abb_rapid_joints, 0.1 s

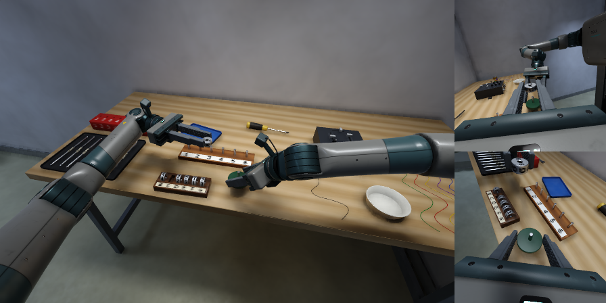R joints 87 40 -101 125 -137 51 58, 606 -37 65, 50 49 -71, 70 -71 0, 69. L joints 60 23 -44 57 -40 96 -81, 651 70 183, -42 -91 0, -91 42 0, 31. Torso joints 620. Camera 142 0 556, 77 0 -64, 0 -100 0
T_ROB_R: MoveAbsJ [86.7,40.4,-100.7,125.3,-136.5,50.9,57.5], vmax, fine, tool0;
T_ROB_R: g_MoveTo 69.1;
T_ROB_L: MoveAbsJ [59.9,23.3,-43.6,57.1,-40.4,96.3,-80.8], vmax, fine, tool0;
T_ROB_L: g_MoveTo 31.1;
Set_torso [620.0];

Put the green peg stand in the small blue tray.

T_ROB_R: MoveAbsJ [94.1,35.9,-102.0,117.8,-121.2,42.5,42.9], vmax, fine, tool0;
T_ROB_R: g_MoveTo 57.3;
T_ROB_L: MoveAbsJ [61.0,22.5,-44.0,55.6,-40.3,96.5,-80.9], vmax, fine, tool0;
T_ROB_L: g_MoveTo 18.6;
Set_torso [618.9];
